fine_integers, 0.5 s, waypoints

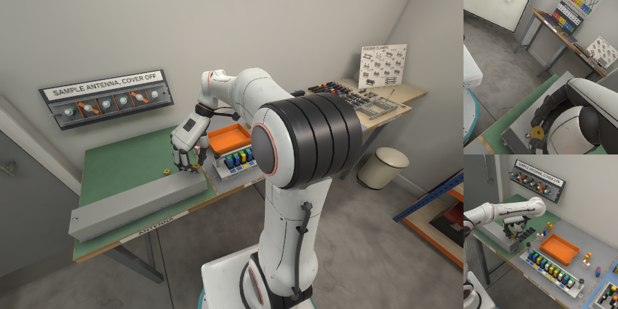R 466 122 125, -1 1 -100, -42 91 1, 16, tips 20 46 176, 34 84 177, 8 84 178, -15 61 79, -31 59 72. Base. Camera 18 131 611, 67 -23 -71, -32 -95 0
46617,12174,12487,6807,-30592,-187,1645,1985,4644,17638,3370,8414,17722,840,8424,17775,-1468,6066,7949,-3125,5933,7234,0,0,0

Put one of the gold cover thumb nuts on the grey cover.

45978,11730,11246,6780,-30466,-133,124,2285,5744,17438,3263,7942,17600,911,8025,17614,-1504,6117,7909,-3044,5897,7215,-8,15,0
